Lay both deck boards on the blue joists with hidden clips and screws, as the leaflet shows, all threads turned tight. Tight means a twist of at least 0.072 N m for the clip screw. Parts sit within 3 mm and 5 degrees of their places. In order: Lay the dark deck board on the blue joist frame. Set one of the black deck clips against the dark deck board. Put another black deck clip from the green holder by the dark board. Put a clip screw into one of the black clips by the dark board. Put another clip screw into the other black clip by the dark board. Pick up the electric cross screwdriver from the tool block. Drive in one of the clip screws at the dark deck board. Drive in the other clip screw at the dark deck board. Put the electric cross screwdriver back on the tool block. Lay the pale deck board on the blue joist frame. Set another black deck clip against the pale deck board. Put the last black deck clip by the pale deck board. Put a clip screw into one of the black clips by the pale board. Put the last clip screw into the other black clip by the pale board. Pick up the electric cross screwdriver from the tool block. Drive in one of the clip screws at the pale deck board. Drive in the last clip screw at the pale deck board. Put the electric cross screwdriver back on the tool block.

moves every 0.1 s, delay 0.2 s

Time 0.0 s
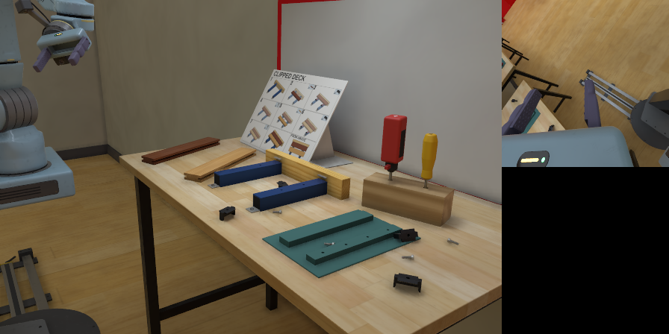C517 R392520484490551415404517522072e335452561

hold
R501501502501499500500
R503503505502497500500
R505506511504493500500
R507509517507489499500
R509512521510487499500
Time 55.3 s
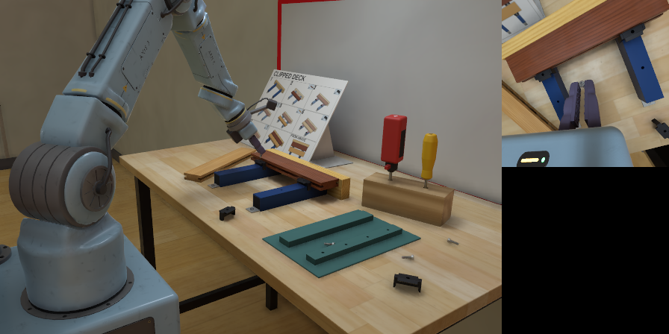C517 R507580540556580521535500406007e457482476

R491509531507490487500
R490513533506492489500
R493514526504495493500
R496512515502498497500
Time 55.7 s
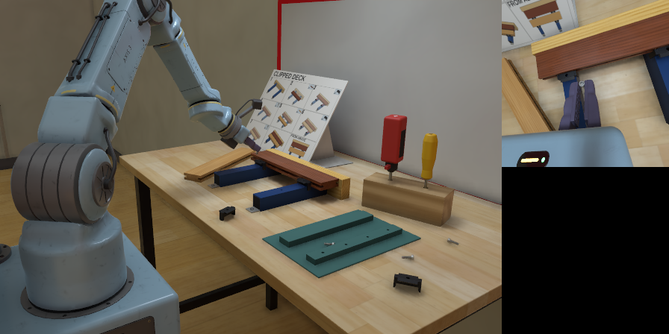C517 R504582553567564538549500413007e443489486

R498507506501499499500
hold
R500500500
hold
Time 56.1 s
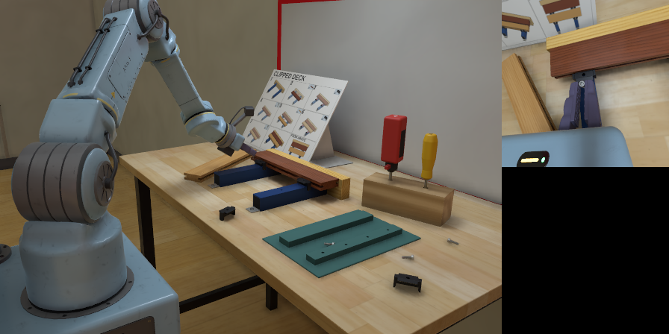C517 R502587561569558543553500415007e441496491

hold
hold
R505501503
R510502507
R512503509
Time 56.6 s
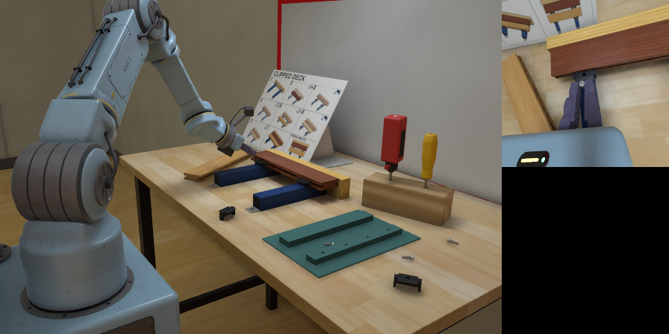C517 R502587561569558543553500415007e441496491

R511504508
R508504505
R503504502
hold
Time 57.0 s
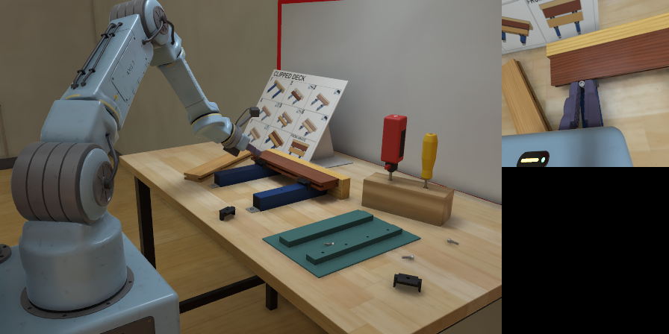C517 R506588564569558543553500415007e443500493

hold
hold
R500501500
R500503500
R500504500
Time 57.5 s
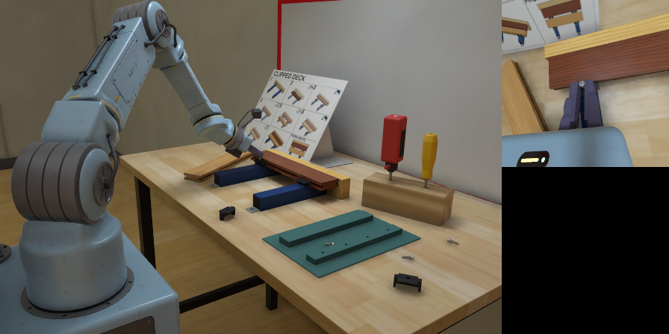C517 R507589565569558543553500415007e444501494

R500503500
R500503500
R500504500
hold
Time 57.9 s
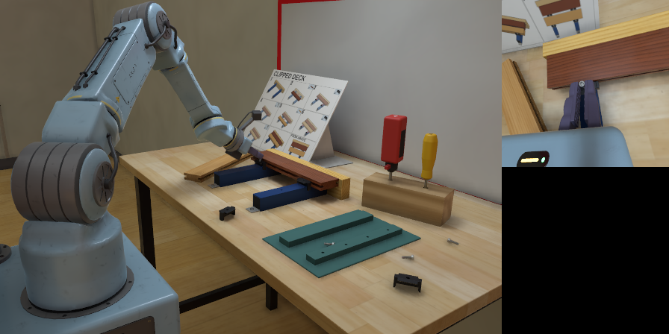C517 R507591565569558543553500415007e444501494

hold
hold
R500501500
R500502500500500500510
hold
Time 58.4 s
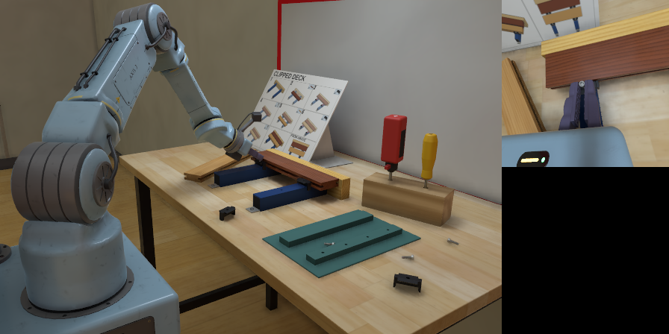C517 R507592565569558543553500415007e444502495

hold
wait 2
R500499499
R499496496
R495490492
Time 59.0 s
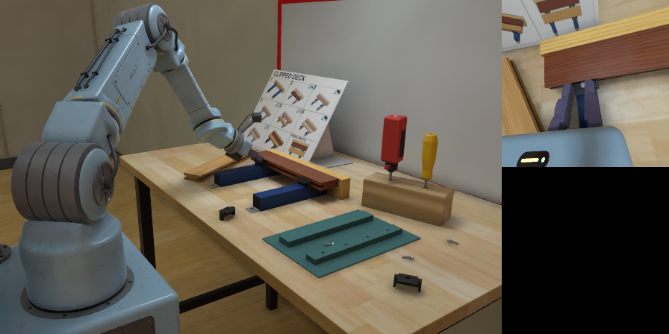C517 R507592564569558543553500415018e444502495

R491485490
R490486491
R493491494
R497496497
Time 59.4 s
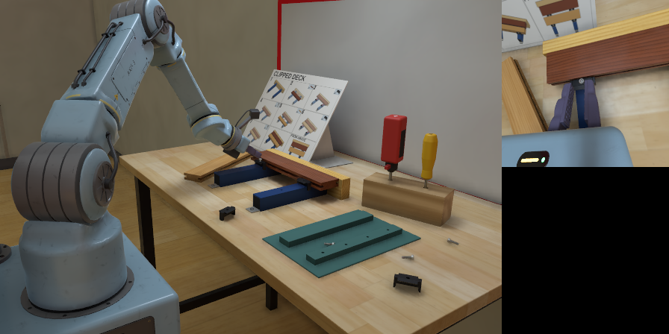C517 R505588561569558544553500415018e443498492

hold
hold
R501496496498498500503
R502490491496496500500
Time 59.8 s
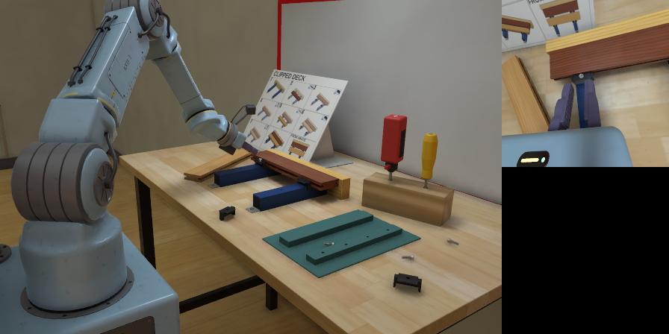C517 R503586560569558543553500415018e441495491

R506482482493493500500
R509476475490490500500
R512473469487488501500
R513474469487488501500
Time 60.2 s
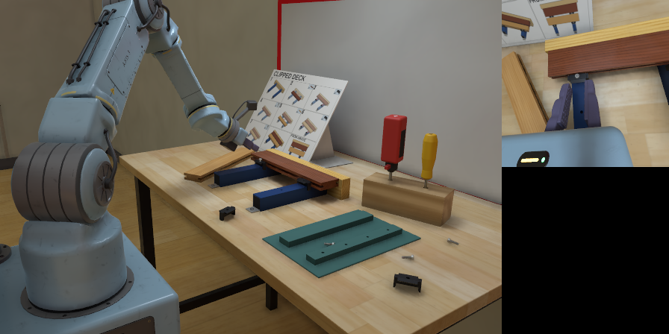C517 R504583557567560544557496418021e442490487

R512481475490490500500
R510488481493493500500
R509492485493495501500
R509493486493495501500
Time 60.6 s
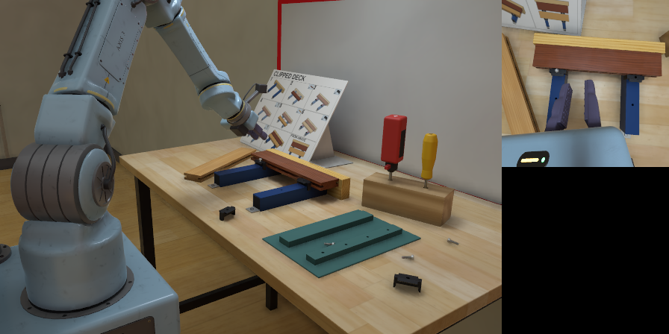C517 R509571543559568544571482432021e444478475

R508493486494495500500e475505507
R510492484494495500500e471509511
R510491484494494500500e480506508
R511492483494494500500
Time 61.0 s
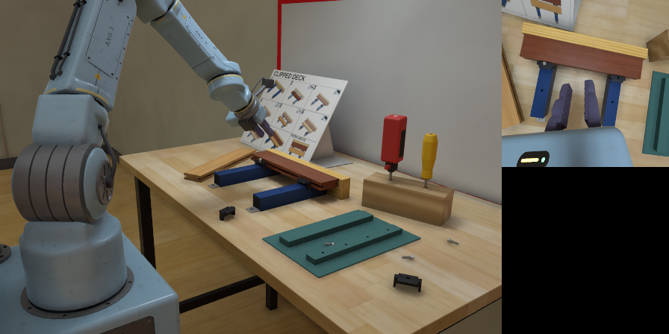C517 R513568537554573541577477440021e437478476

R513492482493494500500
R517491477491492500500
R523490470488489500500
R529490465487488501500
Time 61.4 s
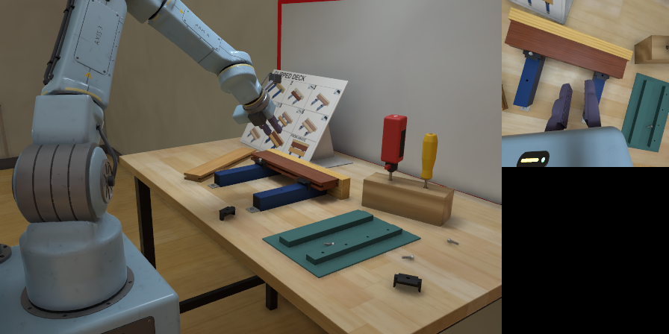C517 R518564529550577539582472450021e433478476

R530492465486487501500
R531495465486487500500
R533497465486487500500
R534500466486487501500
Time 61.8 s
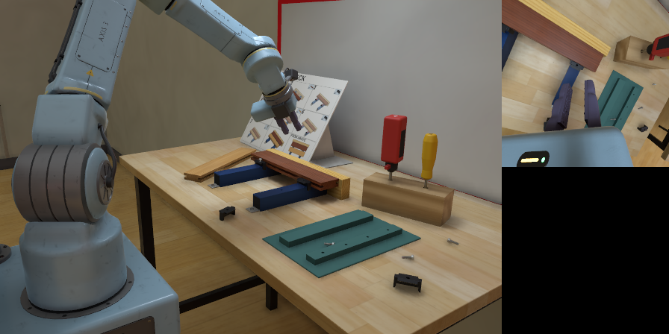C517 R529560515543584532589465472021e441476473

R534503467486488501500
R535505468486488500500
R536506469486487500500
R536509470486487500500
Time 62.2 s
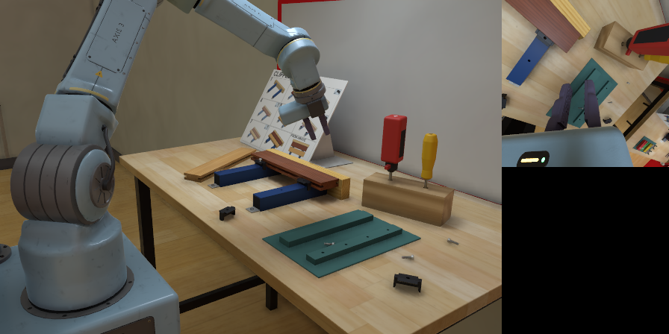C517 R542559502537590523593463495021e453477472

R536511471486487500500
R537513473486487501500
R538515473486487501500
R537517475486487500500
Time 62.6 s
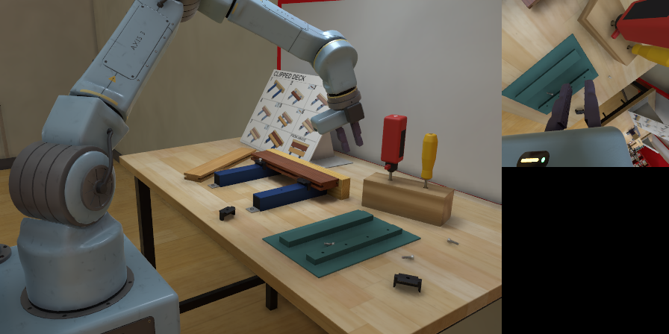C517 R559563486533594509591466525021e467483472

R536518477486487500500
R537521478486487500500
R538522478487488500500
R536523481487488500500
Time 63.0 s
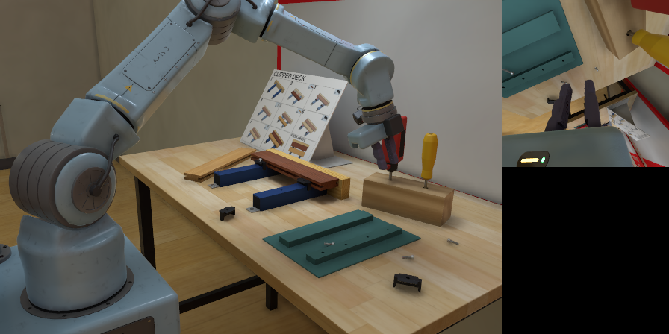C517 R576570475531595495583475549021e483494473

R536526483486487500500
R534527485486487500500
R531526487487488500500
R524520491491491500500
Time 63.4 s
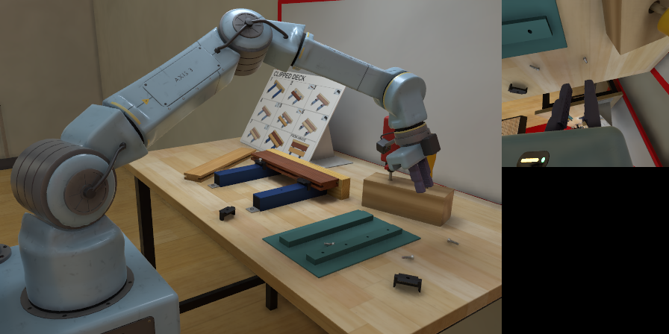C517 R590579467532593483574486566021e497509472

R516514494494494499500
R508506497497497499500
R502502500
hold
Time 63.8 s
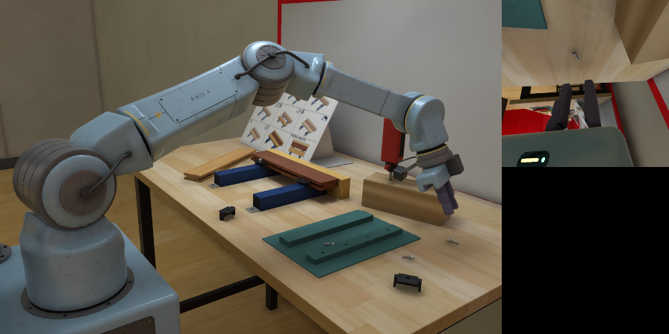C517 R602589462535590473562499578021e506522470

hold
hold
hold
R501505499
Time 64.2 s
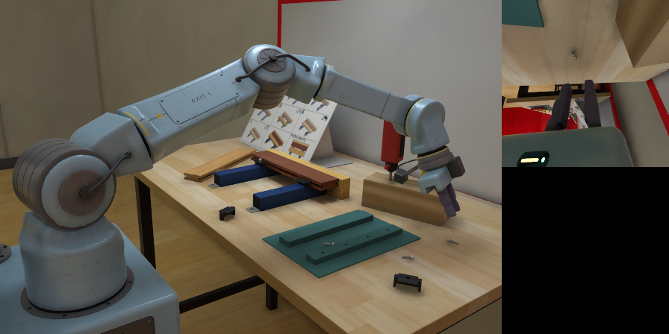C517 R603590461536589472561500579021e506523470

R501512499500501500500
R500520498500502500500
R500524498500502500500
R500521498
R500515498500501500500
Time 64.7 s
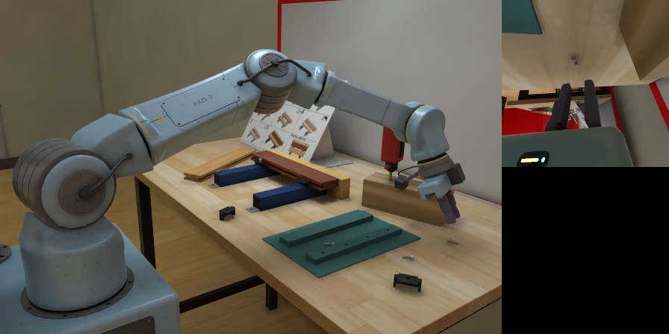C517 R603595461536589472562500578021e507526470

R499507499
R500503500
hold
hold
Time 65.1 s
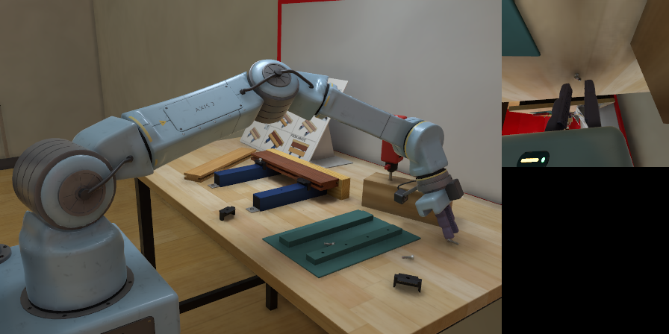C517 R603602460535589471564500577021e508530471

R500503499
R500506497500501500500
R500508497
R499507498
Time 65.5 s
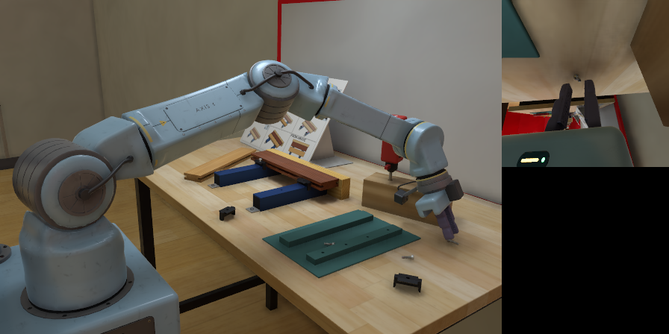C517 R603602460535589471563500577021e508530471

R498505498
R497502497
hold
hold
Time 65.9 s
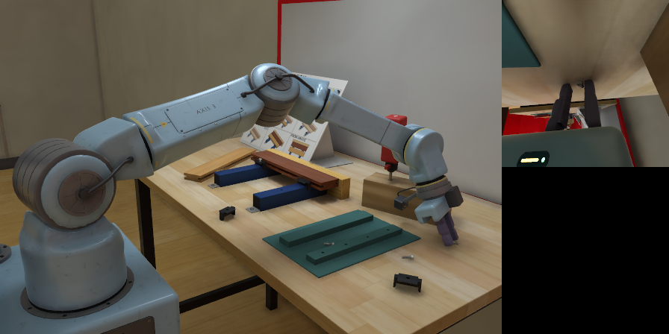C517 R603605459535589471564500577020e508531471

R499502499
R499502499500500500480
hold
hold
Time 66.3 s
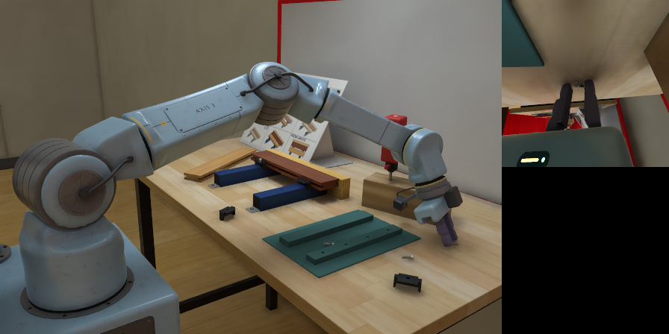C517 R602605458535589471564500577020e508531471

hold
hold
hold
hold
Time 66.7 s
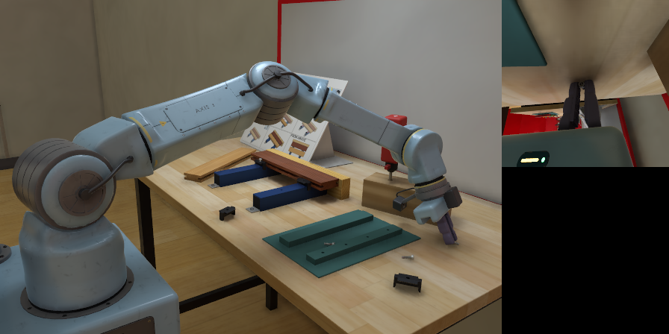C517 R602605458535589470564500577008e508531471

hold
R501498501
R501493501
R501485500
R500480500
